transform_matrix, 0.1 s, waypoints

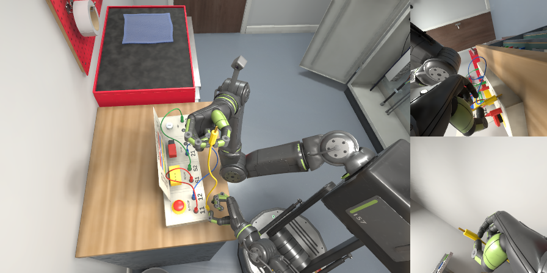R 409 -354 495, 43 89 17, 89 -44 9, 0, tips 18 37 106, 19 55 107, 6 45 62, -10 43 56, -22 42 51. L 388 -342 88, 58 -72 -39, 77 64 -4, 11, tips 17 -28 106, 17 -66 108, 7 -43 74, -10 -40 66, -22 -39 59. Base. Camera 568 -195 901, -35 -40 -85, -81 58 6
right matrix: -0.158 0.891 0.425 0.409 -0.118 -0.444 0.888 -0.354 0.980 0.090 0.175 0.495; gripper: 0.000; thumb: 0.018 0.037 0.106; index: 0.019 0.055 0.107; middle: 0.006 0.045 0.062; ring: -0.010 0.043 0.056; little: -0.022 0.042 0.051
left matrix: -0.278 0.768 0.577 0.388 0.272 0.638 -0.720 -0.342 -0.921 -0.043 -0.386 0.088; gripper: 0.011; thumb: 0.017 -0.028 0.106; index: 0.017 -0.066 0.108; middle: 0.007 -0.043 0.074; ring: -0.010 -0.040 0.066; little: -0.022 -0.039 0.059
base: 0.000 0.000 0.000

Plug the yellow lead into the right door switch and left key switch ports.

right matrix: -0.167 0.891 0.422 0.409 -0.118 -0.443 0.888 -0.354 0.979 0.099 0.180 0.495; gripper: 0.001; thumb: 0.019 0.043 0.103; index: 0.020 0.051 0.104; little: -0.021 0.041 0.051
left matrix: -0.268 0.774 0.574 0.395 0.283 0.632 -0.721 -0.351 -0.921 -0.031 -0.389 0.082; gripper: 0.010; index: 0.018 -0.063 0.107; middle: 0.007 -0.044 0.074; little: -0.021 -0.039 0.059
